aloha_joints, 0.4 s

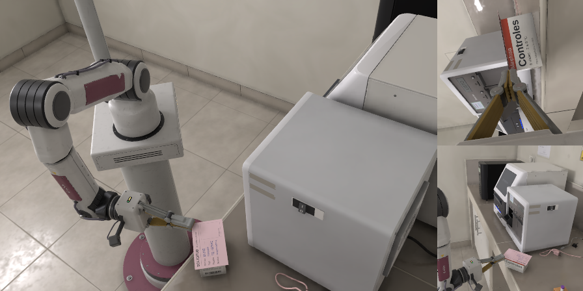R joints 112 56 132 -84 -91 -98, 140 -444 910, 89 -46 1, 1 0 -100, 0. Camera 203 -1074 1777, 4 71 -70, 98 -15 -9
[1.948, 0.974, 2.303, -1.469, -1.596, -1.705, 0.00]

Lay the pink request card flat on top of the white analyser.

[1.965, 0.845, 2.332, -1.485, -1.619, -1.606, 0.00]
